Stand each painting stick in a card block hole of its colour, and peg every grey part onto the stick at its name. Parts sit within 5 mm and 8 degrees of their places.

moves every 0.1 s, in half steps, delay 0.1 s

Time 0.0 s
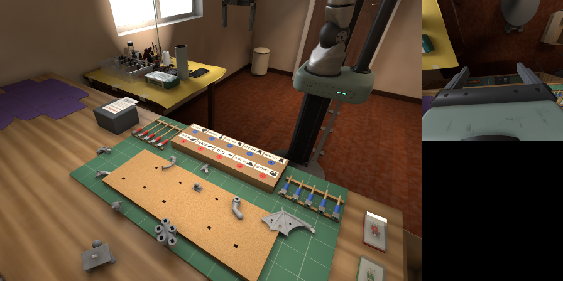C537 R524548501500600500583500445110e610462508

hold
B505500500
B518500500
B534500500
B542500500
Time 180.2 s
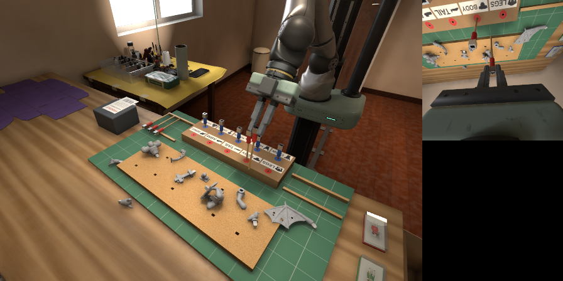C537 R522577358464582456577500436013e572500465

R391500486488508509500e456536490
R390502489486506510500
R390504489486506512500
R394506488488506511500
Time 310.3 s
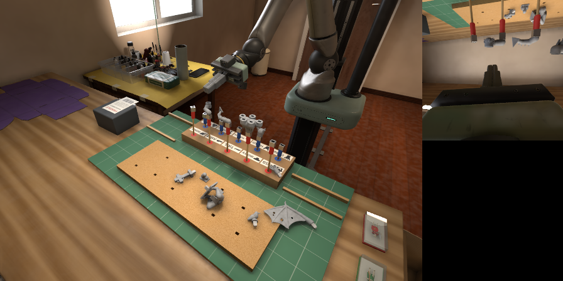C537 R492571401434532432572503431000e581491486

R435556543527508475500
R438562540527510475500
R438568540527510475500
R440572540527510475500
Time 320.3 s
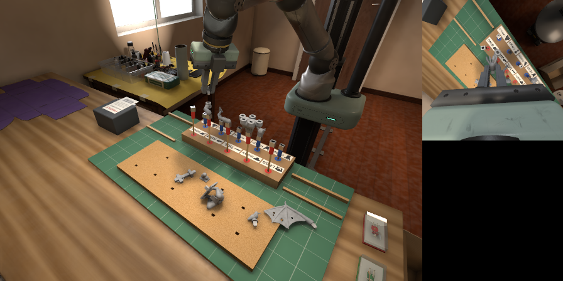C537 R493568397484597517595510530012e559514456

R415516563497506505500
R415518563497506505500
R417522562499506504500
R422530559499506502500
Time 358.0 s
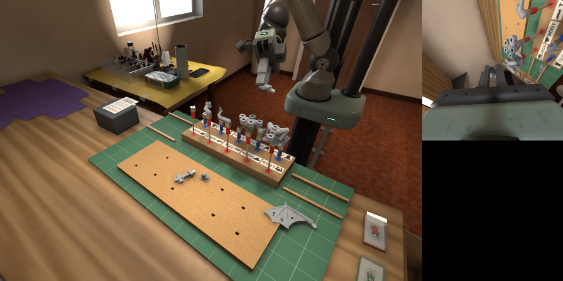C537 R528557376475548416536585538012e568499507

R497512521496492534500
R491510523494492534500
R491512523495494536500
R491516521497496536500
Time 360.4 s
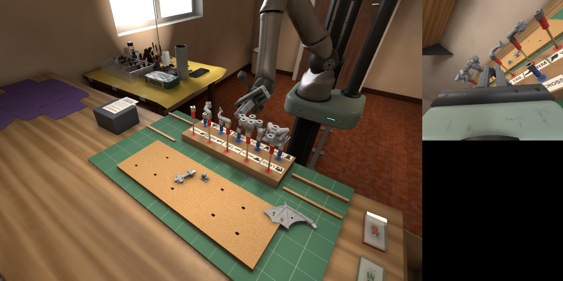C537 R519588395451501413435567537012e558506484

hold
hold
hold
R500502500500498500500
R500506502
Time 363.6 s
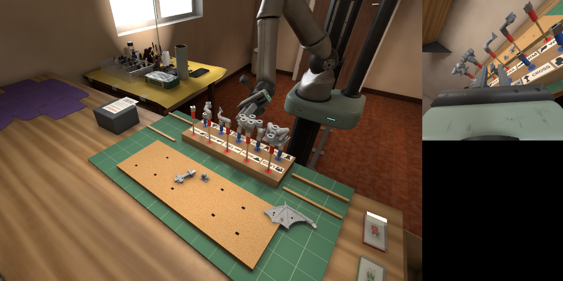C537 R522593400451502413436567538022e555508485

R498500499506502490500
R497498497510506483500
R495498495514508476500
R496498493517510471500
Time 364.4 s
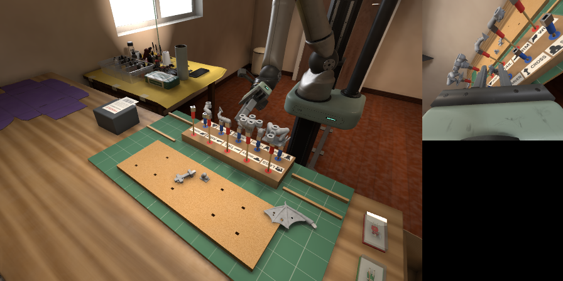C537 R520593398447532421462574556025e572496485

R495498495519512470500
R495498497522512472500
R497498497522514472500
R499496496522514472500
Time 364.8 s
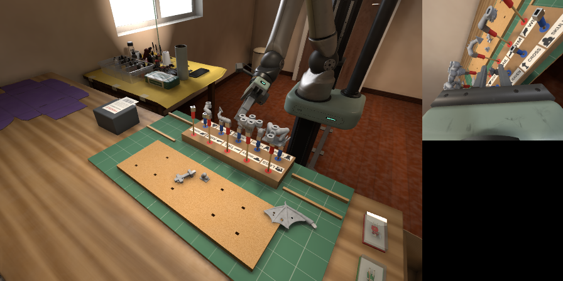C537 R519592397449554433484570569025e582491484

R497496497522514472500
R499496496520514474500
R499496496520512474500
R500494498522512472500
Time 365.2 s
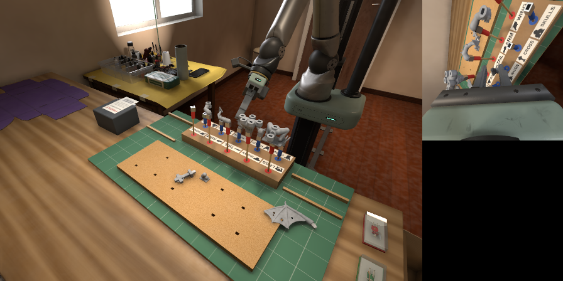C537 R519591396457574448506560580025e589489478

R498494499522514472500
R500494498522514474500
R500494498520514474500
R501496498520514472500
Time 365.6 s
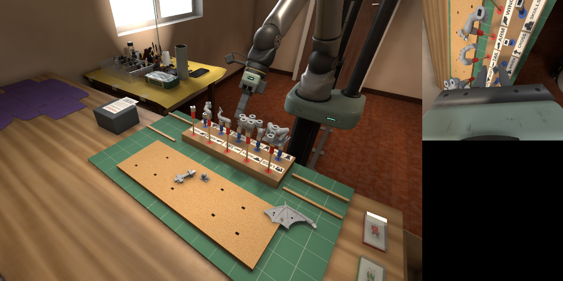C537 R519590396469588465526543586025e591490471

R501494498520516472500
R501492496520516472500
R501492498520516472500
R501492498520516474500
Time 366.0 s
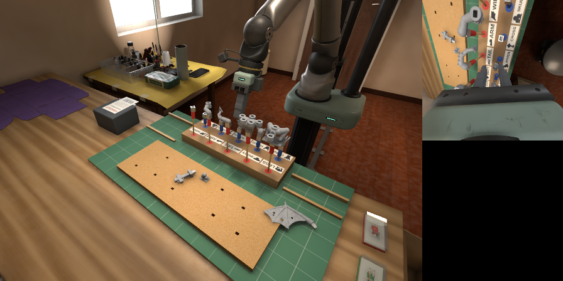C537 R519588395486597481543523587025e586494464

R501492496520516474500
R501492496520518474500
R501494498519518477500
R503500497516514482500
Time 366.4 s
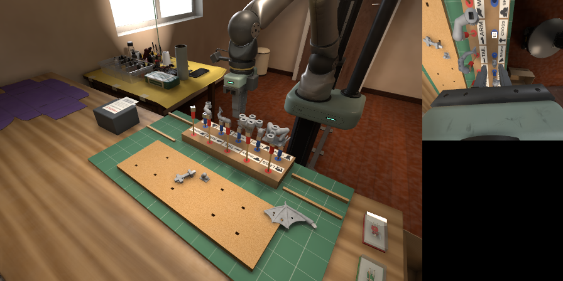C537 R519586394504600497557500583025e578501456

R502510500511510487500e483526473
R502514500506506492500e493516481
R504512499
hold
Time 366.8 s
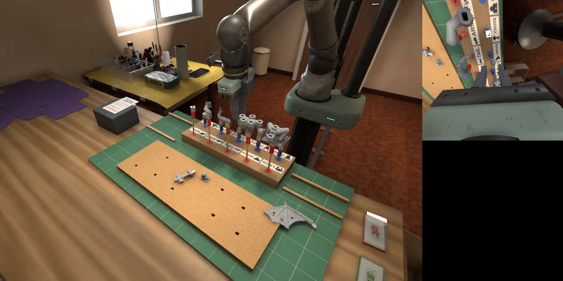C537 R520588394515599505562487577025e574506451

hold
hold
R500508502
R502518501500502498500
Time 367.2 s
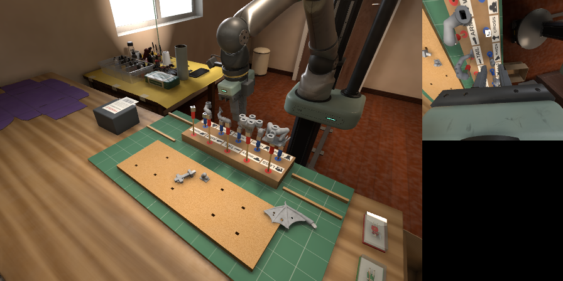C537 R520588394515599505562486577025e574506451

R502528501
R504532501
R505526503
R502518501
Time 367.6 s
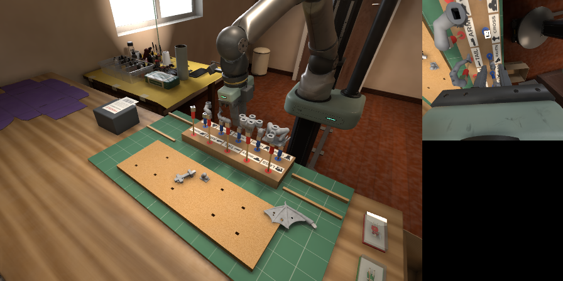C537 R520594394516599505563486576025e573507450

hold
hold
R502500500
R500500500500500500497
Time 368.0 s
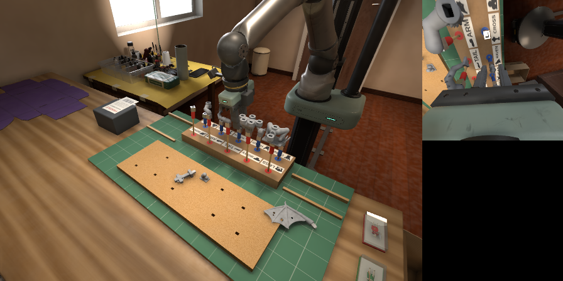C537 R521596394516599505563486576025e573508450

R500500500
R500500500500500500497
hold
R500500500500500500497
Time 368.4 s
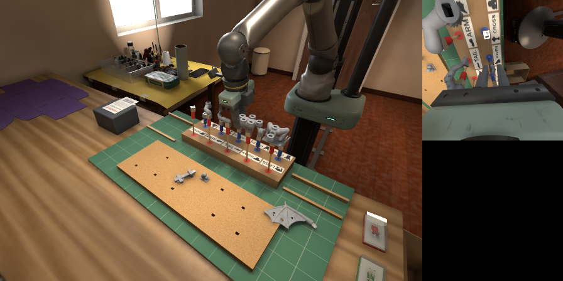C537 R521596394516599505563486576019e573507450

hold
R500500500500500500497
hold
R500500500500500500497
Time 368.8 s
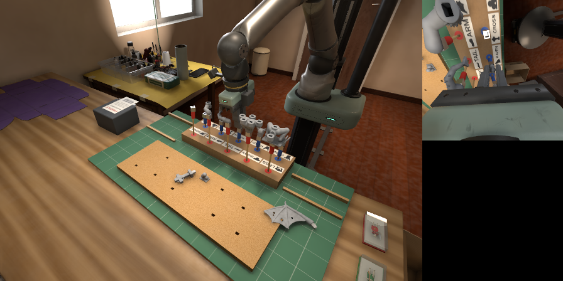C537 R521596394516599505563486576013e573507450

hold
R500500500500500500497
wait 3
R500500500500506500500
R500500500500516500500
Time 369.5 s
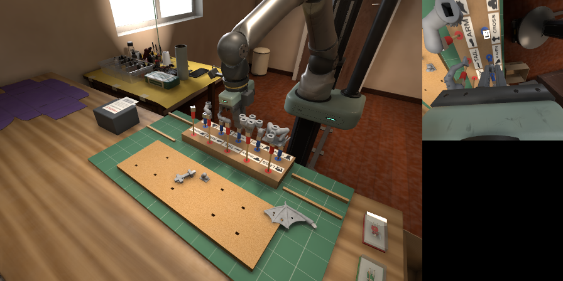C537 R521596394516599505563486576011e573507450

R500500500500524500500
R500500500500532500500
R500500500500536500500
R500500500498536500500
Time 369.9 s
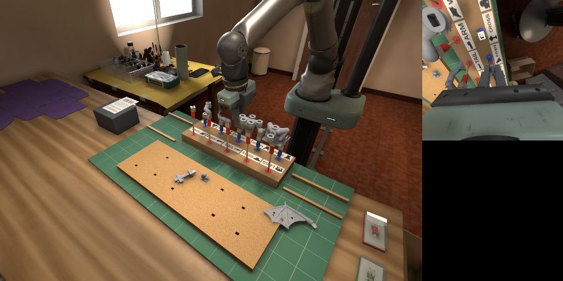C537 R521596394517599502575486564011e574507450

R500500500498536500500
R500500500500536500500
R500500500500536500500
R500500500500536500500
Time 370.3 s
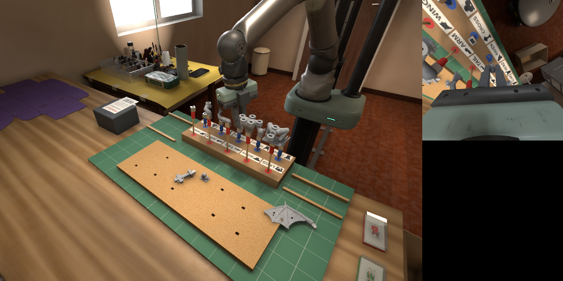C537 R521596394516599496590487541011e575505451

R500500500500536500500
R500500500500534500500
R500500500500534500500
R500500500500536500500
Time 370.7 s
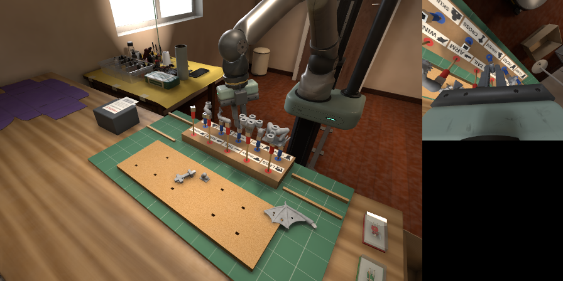C537 R521596394515599492598487515011e577504452

R500500500500536500500
R500500500500536500500
R500500500500536500500
R500500500500536500500
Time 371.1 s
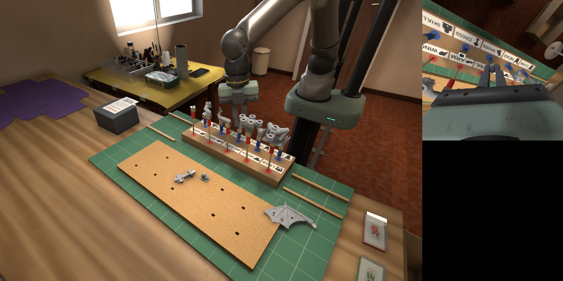C537 R521596394512599488598487488011e580503452

R500500500500536500500
R500500500500534500500
R500500500498534500500
R500500500500536500500
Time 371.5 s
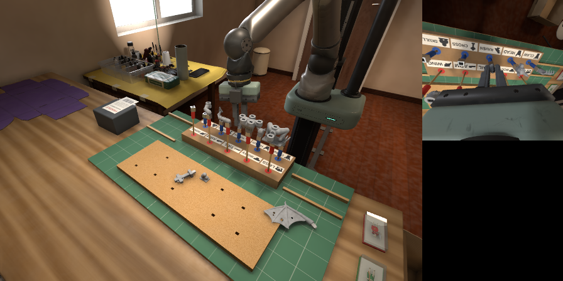C537 R521596394508599485591487461011e582501452

R500500500500536500500
R500500500500536500500
R500500500500536500500
R500500498500536500500
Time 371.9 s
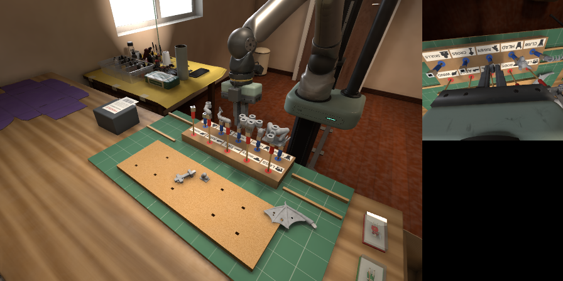C537 R521596394504598483577486438011e585500452

R500500500500534500500
R500500500500534502500
R500500500500536500500
R500500500500536500500e518498489
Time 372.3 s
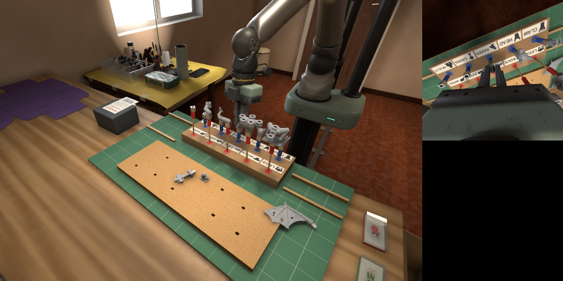C537 R521596394499598483558487419011e588499451

R500500500500536500500
R501500498500536500500
R498500500500536500500
R498500500500534500500
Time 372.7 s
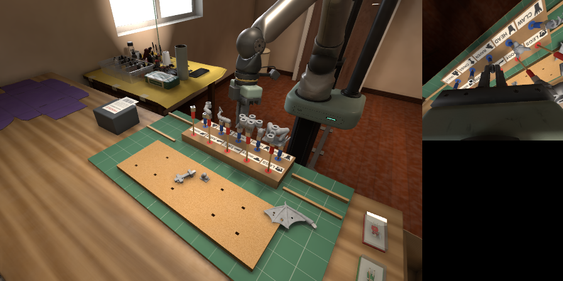C537 R521596394494598484533486407011e592499449

R500500500500534500500
R500500500500536500500
R500500500500536500500
R500500500500536500500
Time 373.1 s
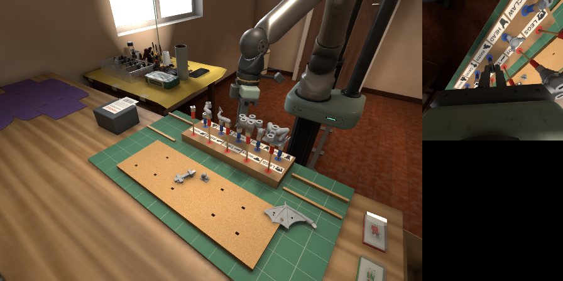C537 R521596394490598486506486401011e595499447

R500500500500536500500
R500502500500536502500
R500502500500534502500
R500500500500536500500
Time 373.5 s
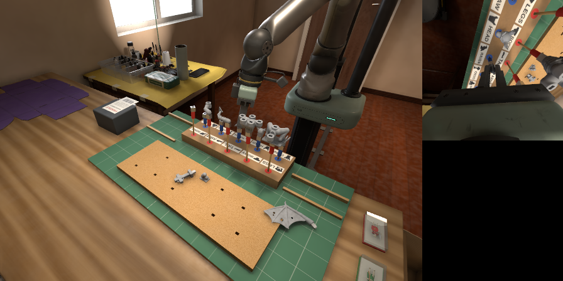C537 R521596394486598489479486403011e598500444

R498500500500536498500
R500500498500536500500
R500500500500534500500
R500500500500532500500
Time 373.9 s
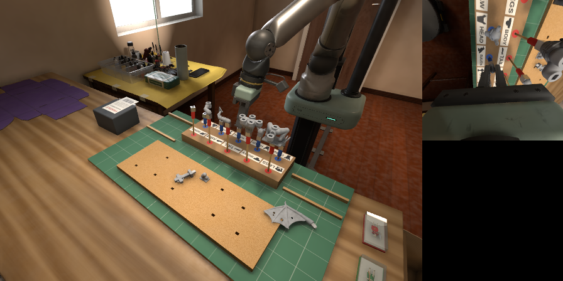C537 R520596394484598493453486413011e601501441

R498500500500526500500
R500500500500516500500
R500500500500508500500
hold
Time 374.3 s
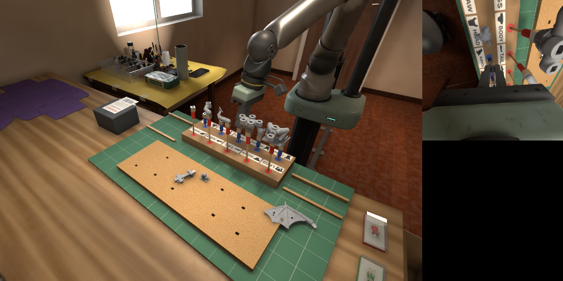C537 R520596394483598496437486423011e602503439

hold
hold
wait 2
R500500502
hold
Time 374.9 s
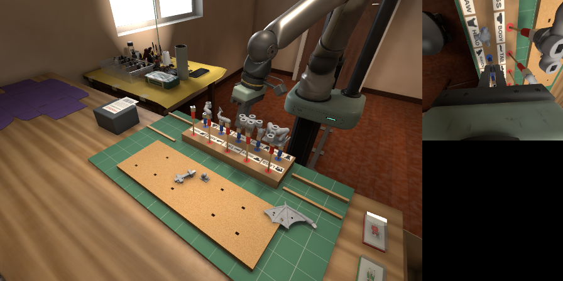C537 R520596394483598496436486424011e602503438

hold
hold
R500500500500500500510
hold
hold
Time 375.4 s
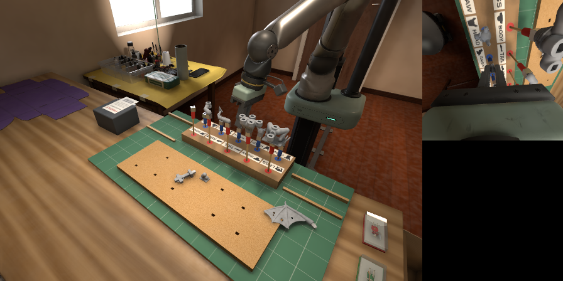C537 R521596394483598496436486424019e602503438

hold
R502498500
R502492500
R502482501
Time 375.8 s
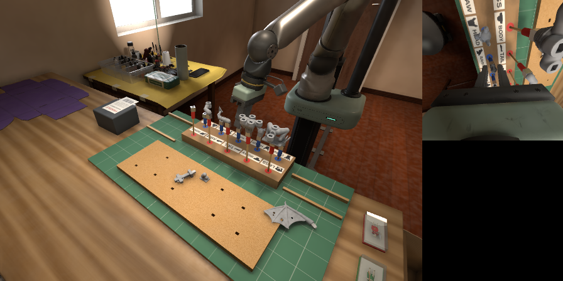C537 R521596394483598496436486424021e603503439

R504470501
R506468500
R504474501e512496505
R502484501
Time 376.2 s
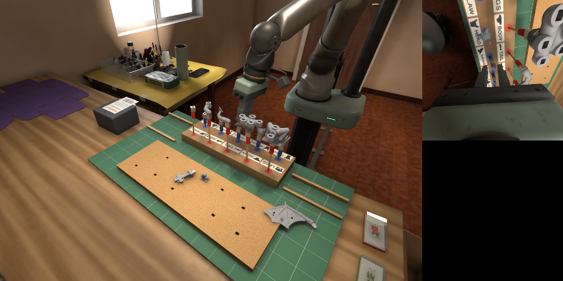C537 R522590394483598496437486424021e604501441

hold
hold
hold
hold
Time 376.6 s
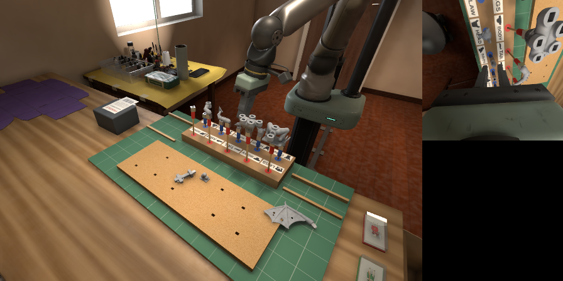C537 R522588394483598496436486424021e605501441

R493490496500494500510
R486478487502488501500
R476466479502480501500
R469460469504470501500
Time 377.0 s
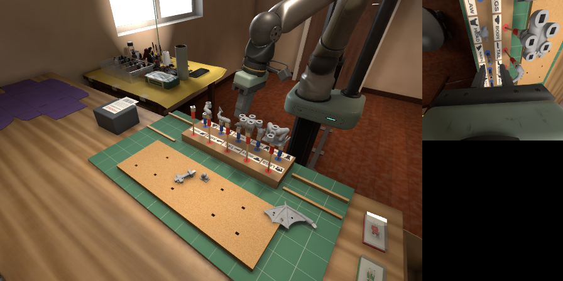C537 R520585392482598496442486420031e604501441

R463462466504466501500
R462470464504464501500
R460480465505464503500
R460488463503464503500
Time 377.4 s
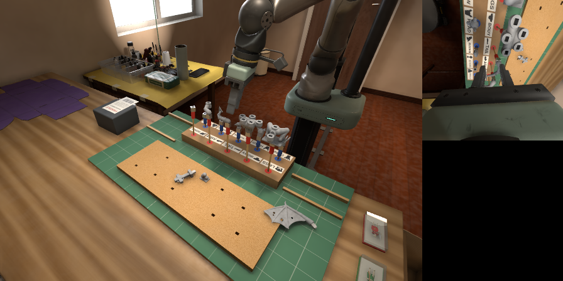C537 R512577385483598495465489407031e597504438

R462498462503464503500
R460506465503464503500
R460516463505464503500
R460524465505464503500
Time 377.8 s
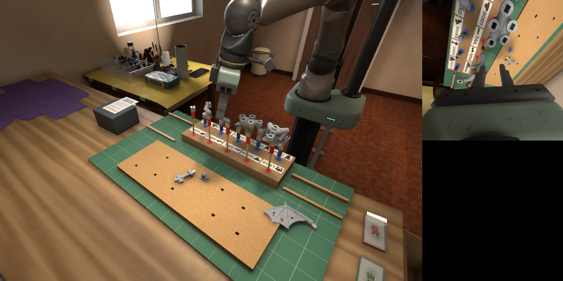C537 R503577377482598493492492401031e588511435

R460534465503464503500
R462540464503464503500
R460550463505464503500
R460558463503464503500
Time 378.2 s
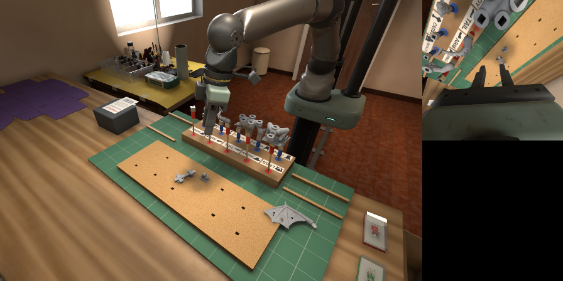C537 R494585369482598492520495402031e577522430

R462570464503464503500
R464576466503466503500
R470574472503474503500
R477564481501482504500
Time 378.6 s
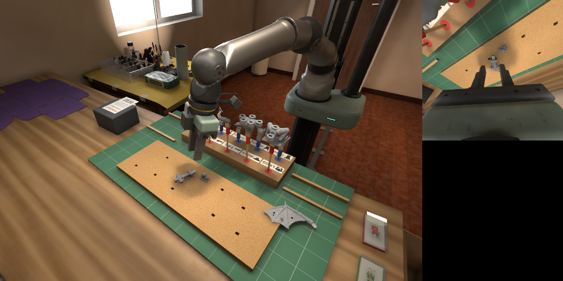C537 R486601362483598490544499410031e566538426

R486542487500490502500
R492524494
R498508499
hold
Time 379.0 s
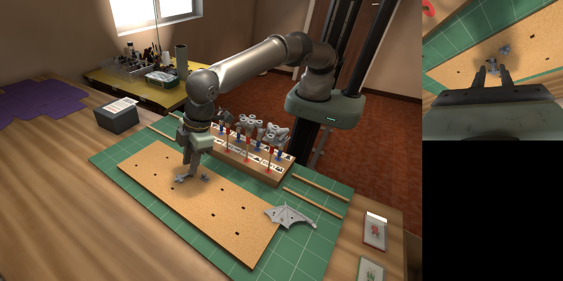C537 R483609359482598490550500413031e561548425

R500500500
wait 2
R500506500
R500514498
R497524497
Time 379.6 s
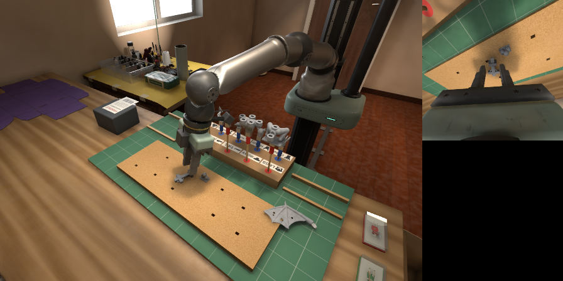C537 R483610359482598490550500413031e561548425

R495526497
R496522499
R498514499
hold
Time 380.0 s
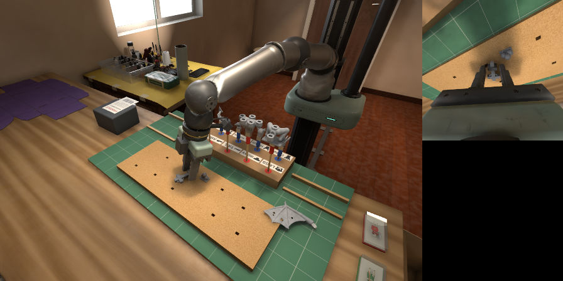C537 R483615359482598490550500413031e561551425

hold
hold
R500500500500500500497
hold
R500500500500500500497
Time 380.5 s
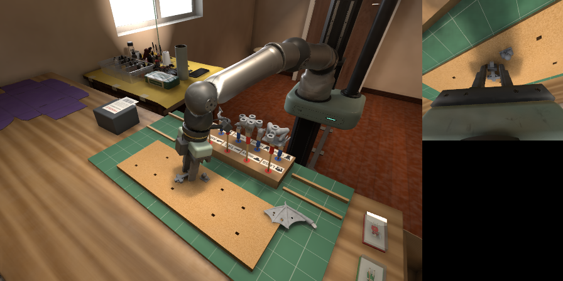C537 R482616359482598490550500413028e560551425

hold
R500500500500500500497
hold
R500500500500500500497
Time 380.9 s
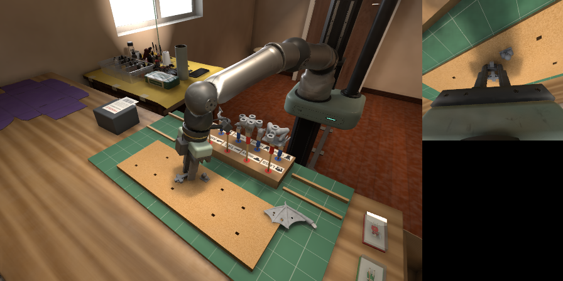C537 R482616359482598490550500413022e560552425

hold
R500500500500500500497
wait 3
R500492500500500500496
R500484500500500500508
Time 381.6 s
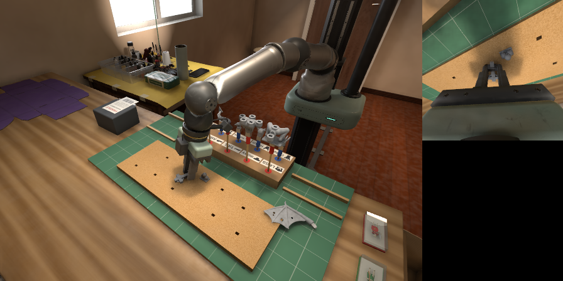C537 R482615359482598490550500413019e560552425

R501464504499500502500
R502446508495502505500
R508426515488506511500
R509418520484508518500e568384516
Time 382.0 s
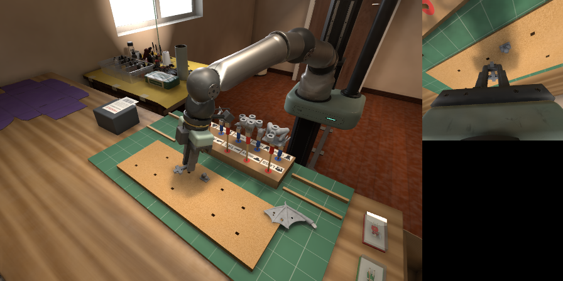C537 R483606360479597487549499413019e562545425

R511418526481510523500
R511426528480510526500
R509436529480506526500
R511444528478504528500
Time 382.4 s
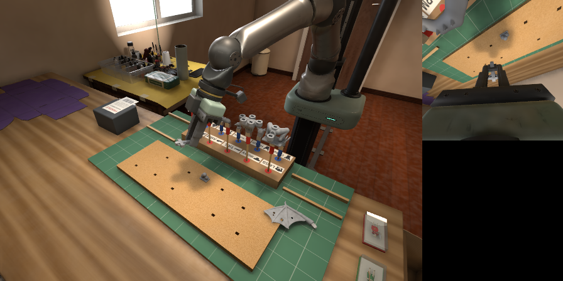C537 R485589365461589475544494410019e578521431

R509450529478504528500
R511452526478504528500
R509458527480504528500
R511462528481502530500
